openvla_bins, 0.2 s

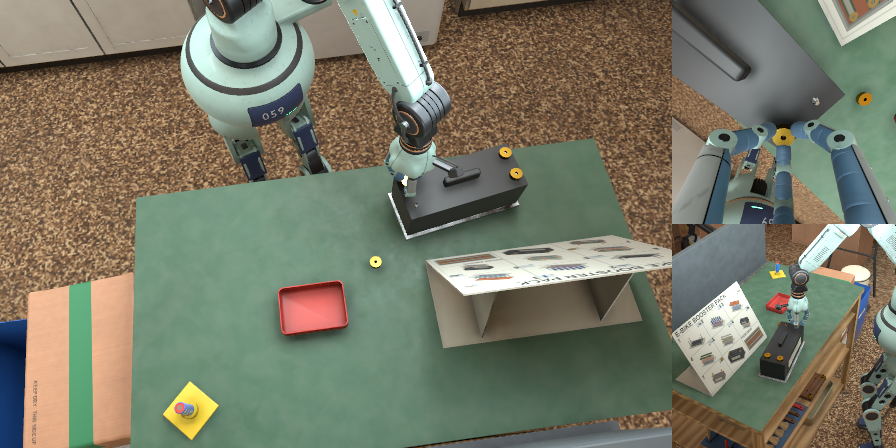R 151 -92 1095, 4 39 92, -87 46 -16, 20, tips 0 -19 146, 16 8 146, -15 8 147. Base. Camera 1097, -3 -39 -92

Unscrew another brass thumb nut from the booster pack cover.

128 127 128 125 92 44 9 128 128 128 128 128 128 128 128 128 128 128 128
